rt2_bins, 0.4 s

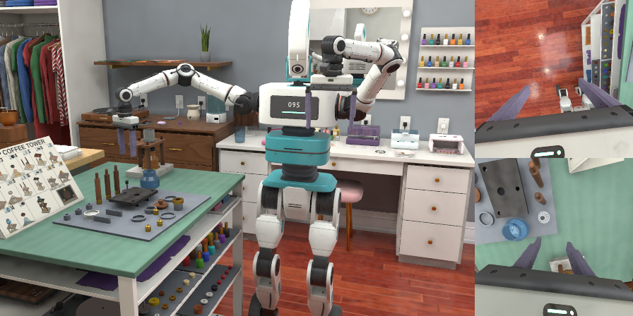R 298 -714 165, -1 0 -100, -34 -94 0, 66. L 497 195 375, 0 0 -100, 0 -100 0, 128. Base. Camera 1993 392 654, -91 -32 -25, -33 94 0

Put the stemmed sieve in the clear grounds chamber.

0 172 146 86 128 128 128 124 128 128 128 128 128 128 0 128 128 128
